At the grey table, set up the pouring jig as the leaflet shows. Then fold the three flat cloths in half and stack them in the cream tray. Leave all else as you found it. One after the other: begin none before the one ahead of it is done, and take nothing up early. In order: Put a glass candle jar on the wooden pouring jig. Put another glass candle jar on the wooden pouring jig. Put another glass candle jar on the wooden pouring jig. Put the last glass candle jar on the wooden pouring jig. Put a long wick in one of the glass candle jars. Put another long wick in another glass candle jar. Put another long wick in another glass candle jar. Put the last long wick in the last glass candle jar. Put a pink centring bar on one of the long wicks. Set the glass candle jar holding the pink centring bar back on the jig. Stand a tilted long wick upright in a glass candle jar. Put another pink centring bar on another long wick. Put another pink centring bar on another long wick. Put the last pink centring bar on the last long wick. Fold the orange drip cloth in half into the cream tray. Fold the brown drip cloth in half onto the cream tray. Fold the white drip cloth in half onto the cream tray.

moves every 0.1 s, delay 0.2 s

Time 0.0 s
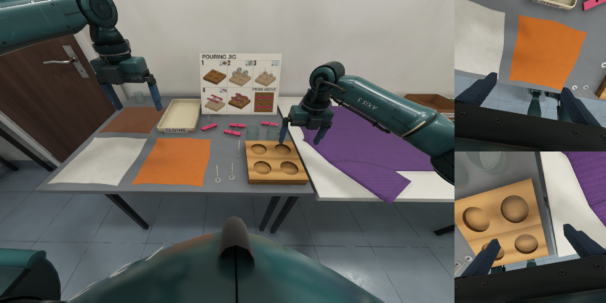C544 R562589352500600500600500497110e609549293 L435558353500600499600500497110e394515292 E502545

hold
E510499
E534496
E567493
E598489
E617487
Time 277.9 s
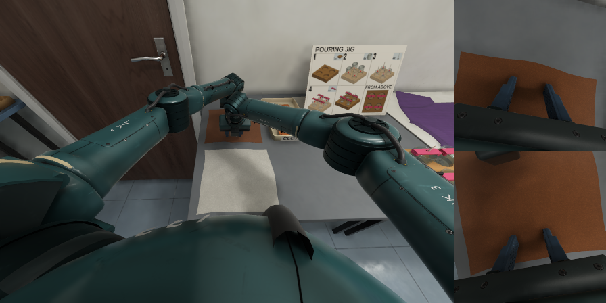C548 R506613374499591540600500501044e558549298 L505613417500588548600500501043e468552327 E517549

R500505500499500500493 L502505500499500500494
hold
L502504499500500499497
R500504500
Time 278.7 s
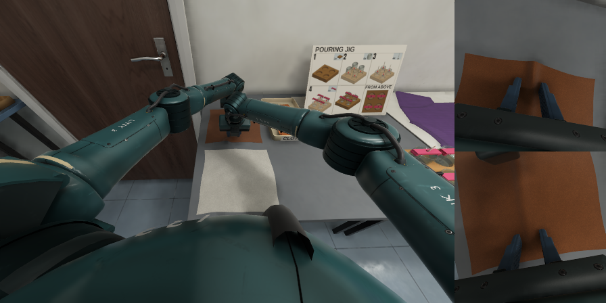C548 R506613374499591541600500501032e558549298 L506613417499588548600501501031e469552327 E517549

hold
hold
R501505500
hold
hold
hold
R501504500
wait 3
R500505500
hold
hold
R501504500
hold
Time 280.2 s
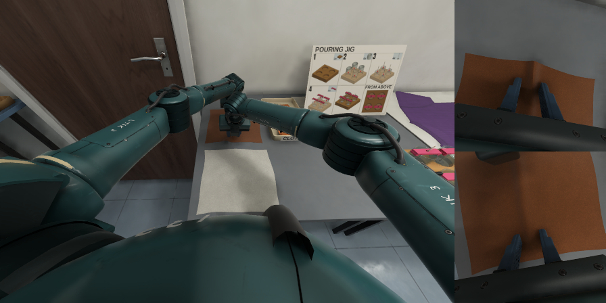C548 R506613374499591540600500501032e557549298 L506613417499587549600500501031e469552327 E517549

hold
hold
hold
R501505500
hold
hold
hold
R501504500
hold
hold
R500505500
hold
hold
R501504500
hold
hold
hold
R500505500
hold
hold
R501504500
hold
hold
R501505500
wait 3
L501506499
R501504500
hold
L501505499
R500505500499500500494 L501505499499500499494
hold
hold
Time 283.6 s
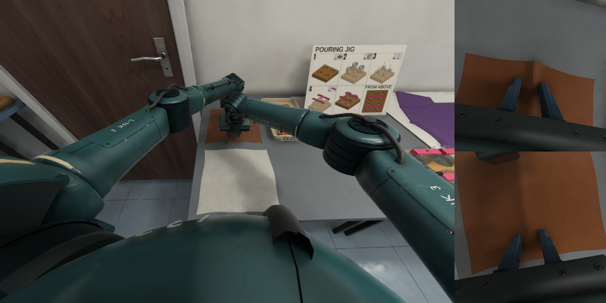C548 R506613374499591540600500501031e557549297 L506613417499587549600500501030e468552327 E517549

L502505499499500500497
R501504500
hold
R500505500500500500493 L502505499499501499496
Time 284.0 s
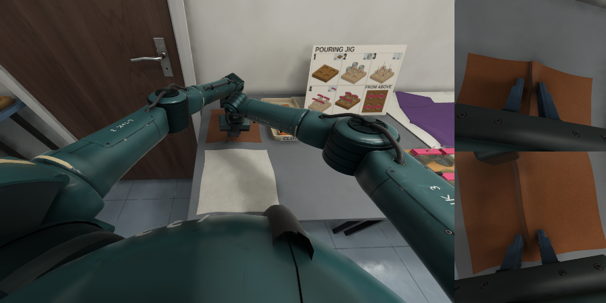C548 R506613374499592540600500501026e557549297 L505613417499587549600500502023e469552327 E517549

hold
R500504500
hold
R501504500499500500494 L501506500499500500493
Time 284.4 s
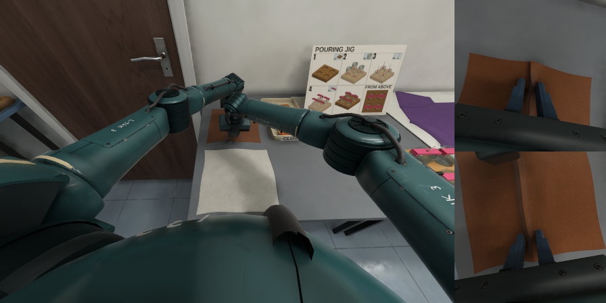C548 R506613374499591541600500501020e558549298 L506613417500587548600500501020e468552327 E517549

hold
R500505500499500500497 L501505499
hold
R500505500499500500494 L501505499500500499493
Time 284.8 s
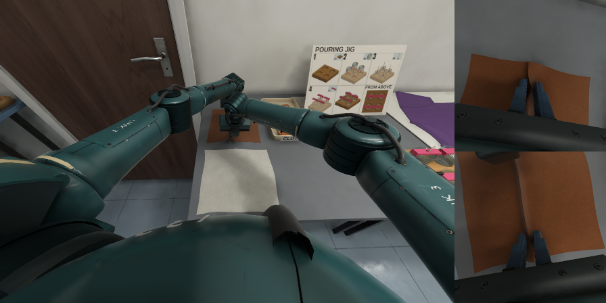C548 R506613374499591541600500501012e558549298 L506613417499588548600500501013e469552327 E517549

R500504500499500500494 L501505499499500499493
L499505500499500500500
R500505500500500500495
L499505500499500500495
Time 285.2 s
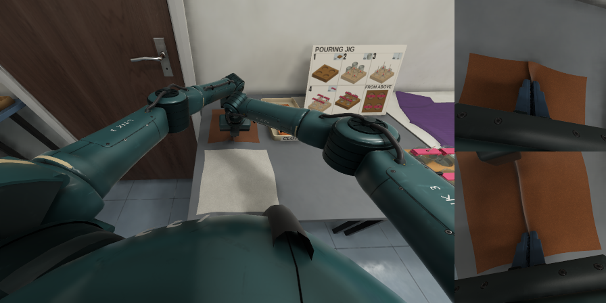C548 R506613374499592540600500501003e557549297 L506613417500588548600499501004e469552327 E517549

R500504500
hold
L498506500
R500505500
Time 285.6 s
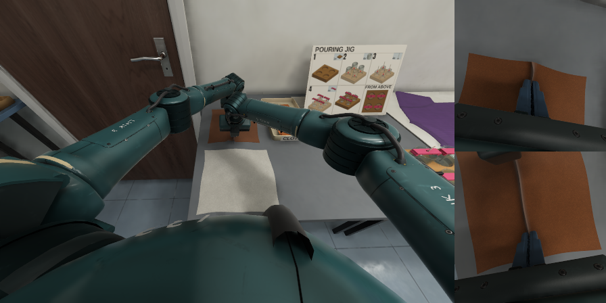C548 R506613374499591541600500501002e558549297 L506613417500588548600499500002e469552327 E517549

L498505500
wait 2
R500502500 L498502500
R500498500499500500500 L498498500
R500492500 L498493500500499501500
R500486500 L499487500
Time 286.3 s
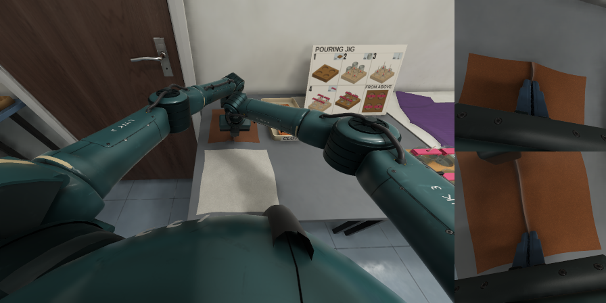C548 R506612373500592540600500501002e558548297 L506613417500588548600500501002e468552327 E517549

R500484500 L499483499
R500483500 L499483500
R499482500 L500482500
R500482500499500500500 L500482500
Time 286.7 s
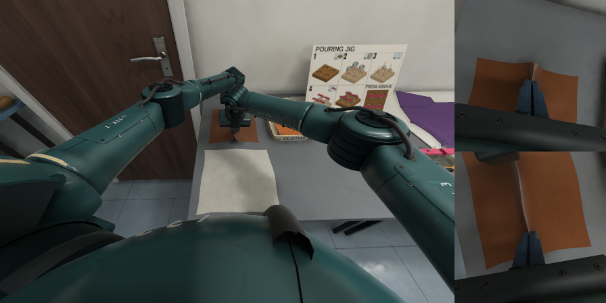C548 R506606373500592540600500501002e559545298 L506606417499588548600500501002e465548328 E517549

R500482500 L499482500
R500482500 L500482500499500500500
R500482500 L500482500
R500482500 L500483500
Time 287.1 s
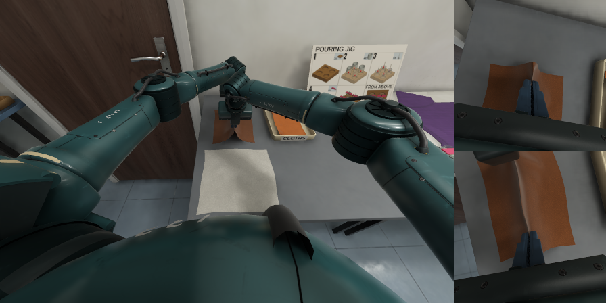C548 R506598373500592539600500501002e559540298 L505598417499588548600500501002e463544329 E517549

R500482499 L500482500
R500483499 L500482499
R501482499 L500482499500500501500
R501482498 L500482498
